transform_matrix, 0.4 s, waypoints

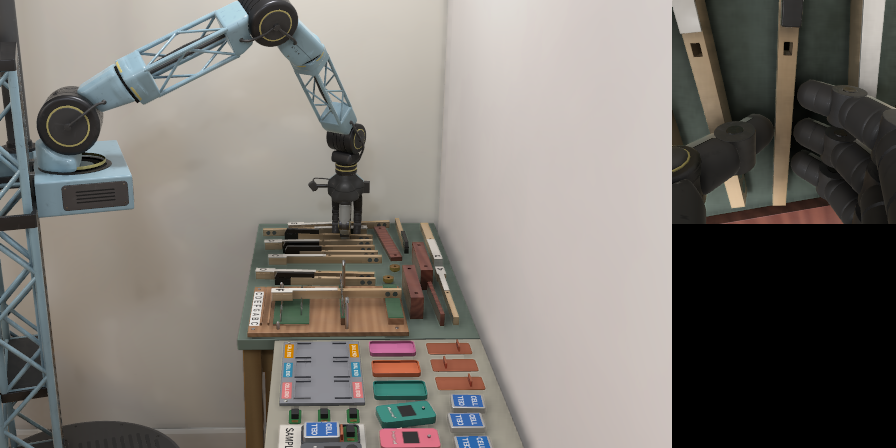R 769 154 26, 2 6 -100, 39 92 6, 15, tips 0 -20 176, 30 18 178, 0 18 178, -30 18 178. Camera 5 -2009 833, 30 90 -32, 95 -32 0
matrix: -0.919 0.394 0.022 0.769 0.395 0.917 0.057 0.154 0.002 0.061 -0.998 0.026; gripper: 0.015; thumb: 0.000 -0.020 0.176; index: 0.030 0.018 0.178; middle: 0.000 0.018 0.178; ring: -0.030 0.018 0.178

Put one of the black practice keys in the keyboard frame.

matrix: -0.918 0.396 0.027 0.768 0.397 0.916 0.058 0.154 -0.002 0.064 -0.998 0.027; gripper: 0.006; thumb: 0.000 -0.015 0.176; index: 0.030 0.013 0.178; middle: 0.000 0.014 0.178; ring: -0.030 0.014 0.178
